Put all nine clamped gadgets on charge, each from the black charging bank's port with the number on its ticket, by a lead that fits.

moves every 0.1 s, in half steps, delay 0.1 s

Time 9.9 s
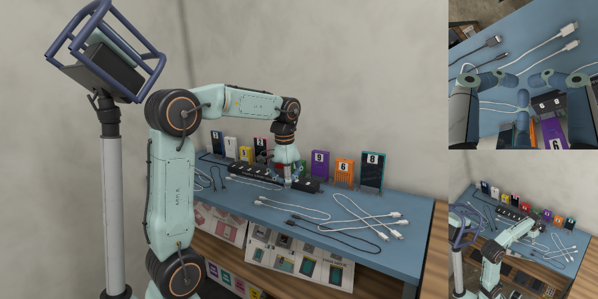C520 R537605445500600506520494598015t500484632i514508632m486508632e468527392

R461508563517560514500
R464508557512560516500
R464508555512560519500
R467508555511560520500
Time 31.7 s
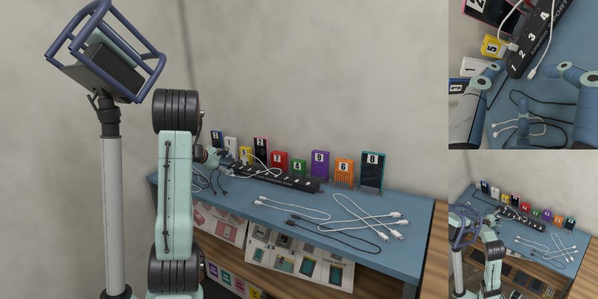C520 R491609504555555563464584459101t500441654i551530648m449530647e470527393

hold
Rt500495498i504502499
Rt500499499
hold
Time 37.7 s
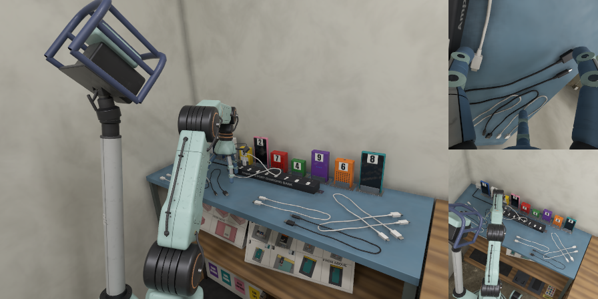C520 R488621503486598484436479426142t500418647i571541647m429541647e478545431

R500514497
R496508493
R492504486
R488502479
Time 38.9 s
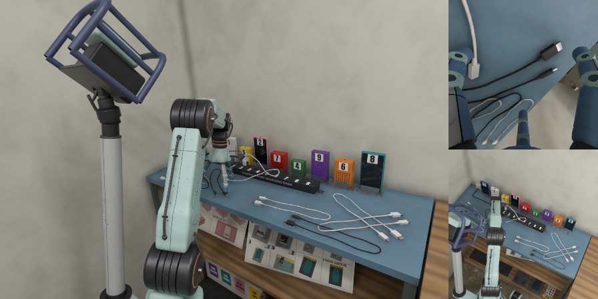C520 R481623492487598485436480426142t500417646i571541647m429541647e475537420

Rt500503502
hold
R500502500
hold
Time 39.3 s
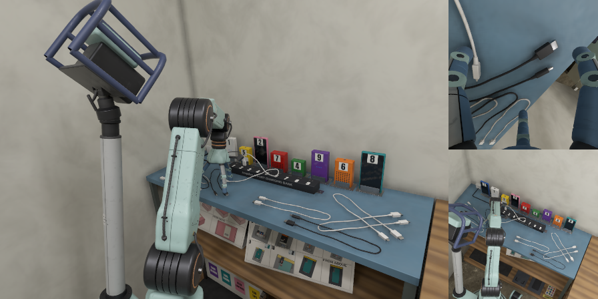C520 R481623491487598485436480426142t500417647i571541647m429541647e475537419

Rt500504501
Rt500505501i499500500m501499500
R500492500t500514500i490494500m511494500
R500478500t500513500
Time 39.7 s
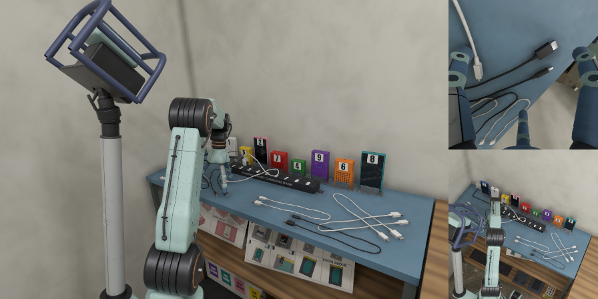C520 R481623491487598485436480426142t500418647i571541647m429541647e475537419

R500468500499504501500t500509499i491495499m509495499
R500468500499512499500t500506499i491495499m509495499
R501474501499524499500t500505500i490495500m510495500
R503482503499534499500t500505500i490494500m510494500
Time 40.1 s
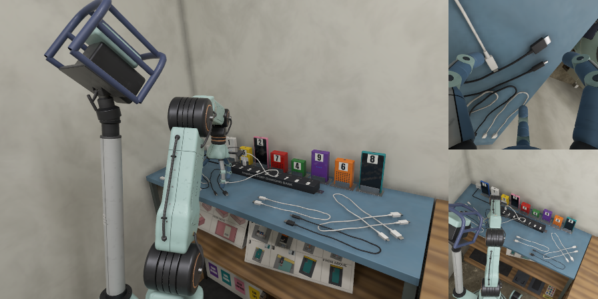C520 R480617491486598485431479430114t500434646i556532647m444532646e474536417

R503486503499540499500t500506500i489494500m511494500
R503488503499540499500t500507500i490494500m510494500
R506490503497540500500t500508500i490494500m510494499
R506492503497542500500t500509500i490494495m510494495
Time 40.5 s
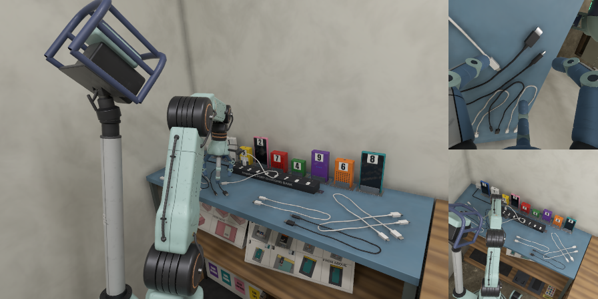C520 R481614491483598488414479454090t500442647i544525647m457525647e475535416

R506492503497540500500t500509500i490494491m510494491
R506494503497540500500t500509500i488493487m512493488
R507496504496540501500t500511495i490494491m510494491
R507496504494542500500t500512492i490494495m510494495
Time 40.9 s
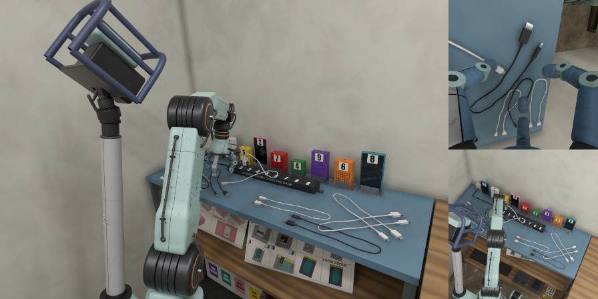C520 R482613492480598491405479479064t500452647i531518638m469518638e475535415

R506496506494542500500t500512489i491495498m509495498
R506498506496540501500t500512490i489493499m511494499
R508500506494540503500t500509494i495497500m505497500
R508500506493540501500t500507498i495497500m504497500
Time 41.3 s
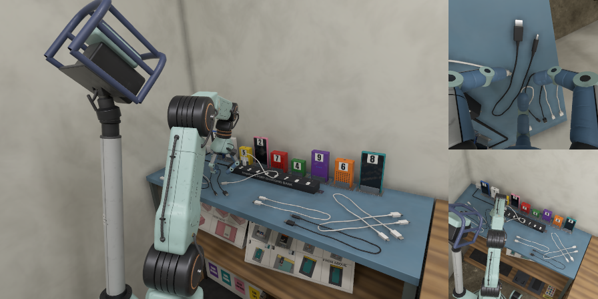C520 R483612493477597495403478510035t500468635i519511633m481511633e476535415

R507500504493540501500t500505500i497498500m503498500
R506498503493540501500t500505500
R507498504493540504500t500506500
R507500504493540504500t500507500i499500500
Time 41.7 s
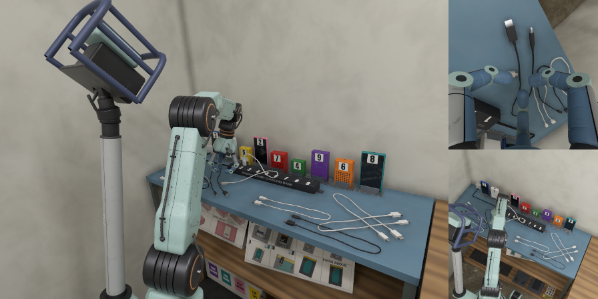C520 R485612494474597497411478540022t500476633i514508633m486508633e476535415

R507502504491540503500
R506500503491540503500t500500499i499500499m501500499
R506500503491538503500t500502498i495497497m505497497
R507500504491540503500t500501499i499499499m501500499
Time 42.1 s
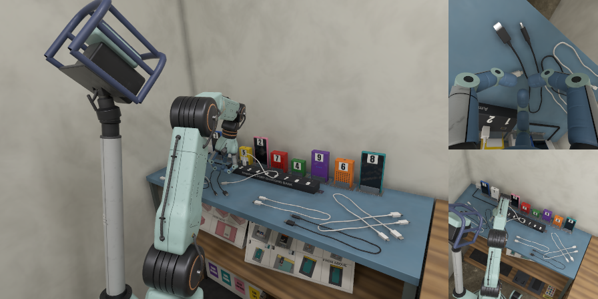C520 R486612495471596500430479569017t500482632i513508632m487508632e477535415

R506502506491540503500t500505498i495497497m505497497
R506502506490540504500t500508496i491495494m509495494
R507500504491540506500t500509495i489494492m511494492
R507500504491538506500t500498503i506503504m495503504
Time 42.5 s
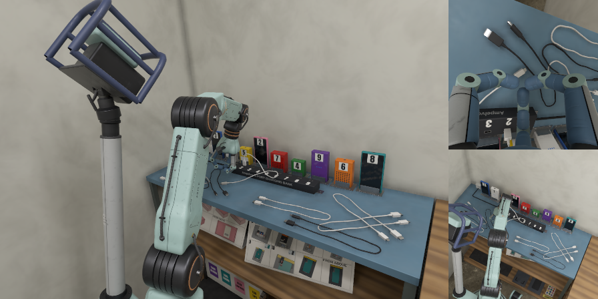C520 R487612496468595502454483587002t500489629i507503628m493504628e478536415

R506500503490540504500
R504502504490540504500
R507500504489538505500t500498501
R507500504489538505500
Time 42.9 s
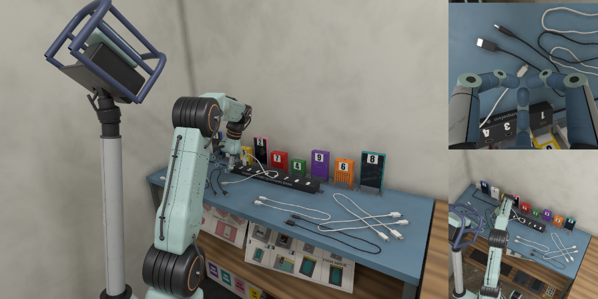C520 R489612497467594505479487597012t500485632i513507632m488507632e478536415

R507502504489540505500i500501500
R506502503489540505500
R506502503489538505500
R506500506489538505500
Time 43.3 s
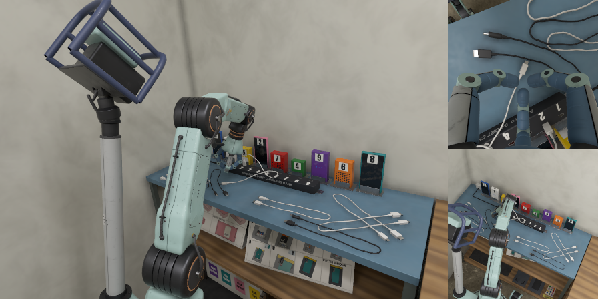C520 R490612498464593507509496599014t500485632i513508633m487507633e479536416

R506500506490540507500
R507502504489538508500
R507502502487538507500
R507500504487538507500
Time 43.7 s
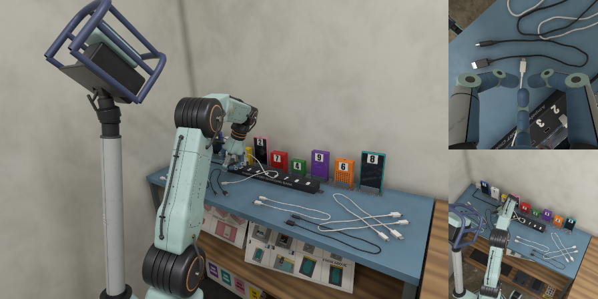C520 R491612499462592510540507591014t500485632i513508633m487507633e480537416

R506500506487538507500
R506502506487538507500
R507502504487538507500
R506502503489538508500
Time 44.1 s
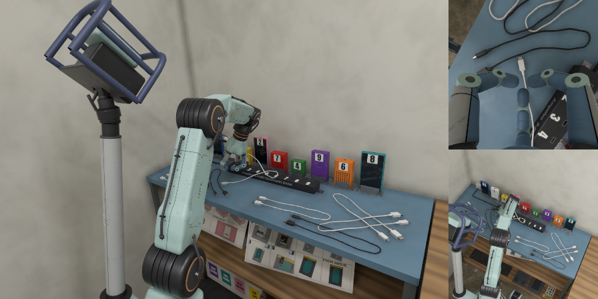C520 R493612500460591513564518575014t500485632i513508633m487507633e481537416

R507502504487538510500
R507502504486538508500
R507504504486536508500
R506504503486536508500
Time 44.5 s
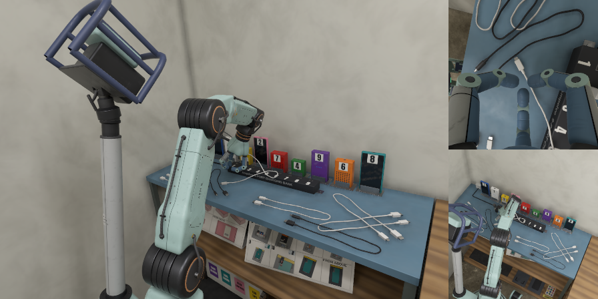C520 R494613501458590515579528555014t500485632i513508633m487507633e482538417

R507506504484536510500
R504508504484538510500
R504508504486536511500
R503508500484536510500
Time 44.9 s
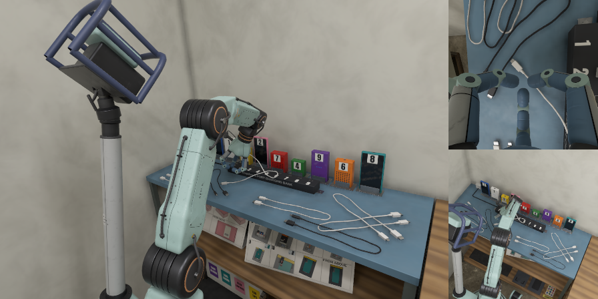C520 R495614502456588517588538527014t500485632i513508633m487507633e483538418

R503510500483536511500
R501512501483536511500
R501512501483534511500
R500512500483532511500
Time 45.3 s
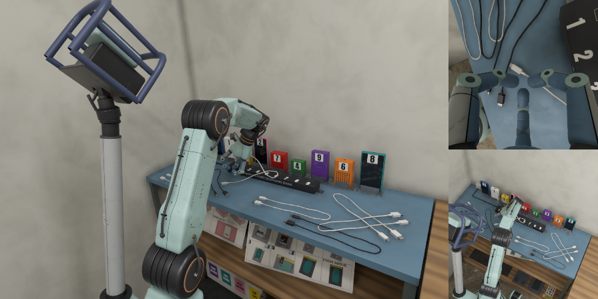C520 R496616503454587518588547498014t500485632i513508633m487507633e484539418

R500510500484528510500
R500510500486522508500
R500508500491516506500
hold
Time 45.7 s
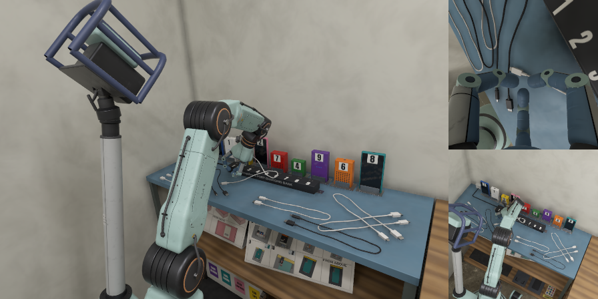C520 R496619503451585518581552472014t500485632i513508633m487507633e485540420

hold
R494506500500490500500
R489514500500480500500
R483520500500474500500
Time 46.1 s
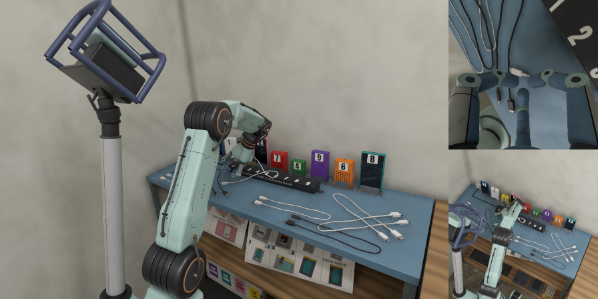C520 R495620502450585516581552474014t500485632i513508633m487507633e485541421

R483522500500470500500
R480526500500466500500
R480528500500466500500
R486524500500476500500
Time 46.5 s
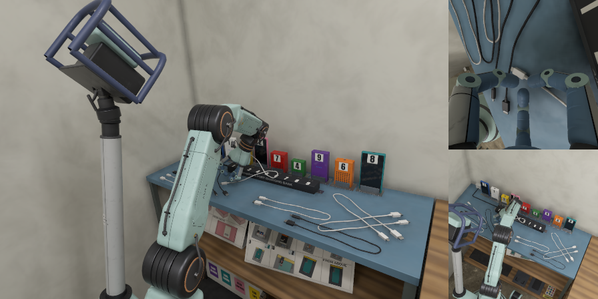C520 R491624502448585506585552491014t500485632i513508633m487507633e486544425

R493520498500488500500
R496514499
R497512500
hold
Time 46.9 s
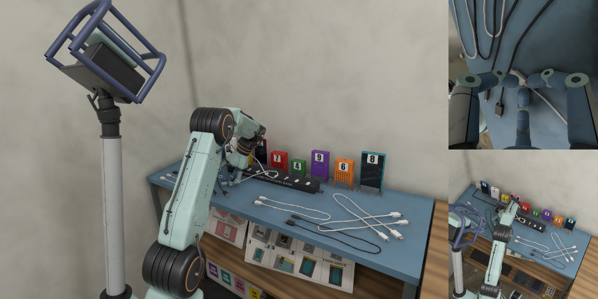C520 R489629502448585500585552501014t500485632i513508633m487507633e487546428

R501502501
Rm499501500
hold
R500502500t500505500i496498500m504498500
R501506499499498501500
R503510497t500505500i496498500m504498500
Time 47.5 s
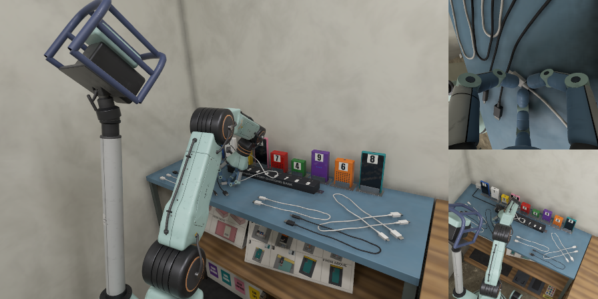C520 R489629502448585500585552501010t500487633i512506632m488506633e487547429

Rt500505500i496498500m505498500
R499508499t500499500i495499500m505499500
Rt500499500i499501500m501501500
Rt500501499i496500497m504500497
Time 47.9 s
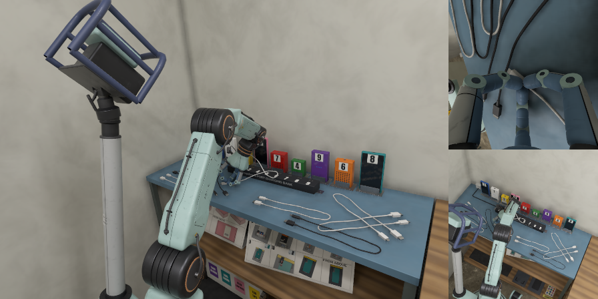C520 R490630501448585499585552501004t500490632i509503633m491503633e487547429

Rt500503498i495500496m505500496
Rt500503499
hold
hold
hold
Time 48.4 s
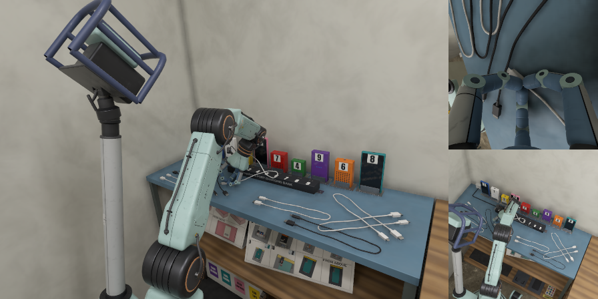C520 R490630501448585499585552501003t500491631i509503632m491503632e487547429

R497506500
R497500500
R497492500
R499480501t500501500
R500470500t500501499
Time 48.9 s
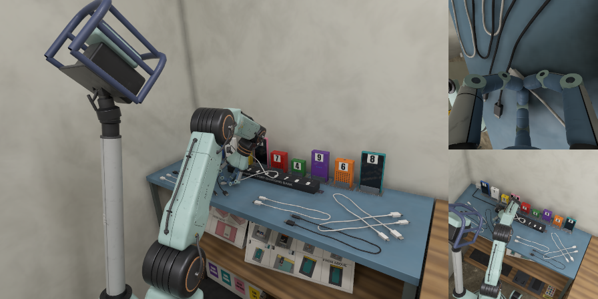C520 R489629501447585499585553501002t500492631i509504632m491504632e487547429

R500462500m505498497
R500462500
R500476500t500501500
R500492500
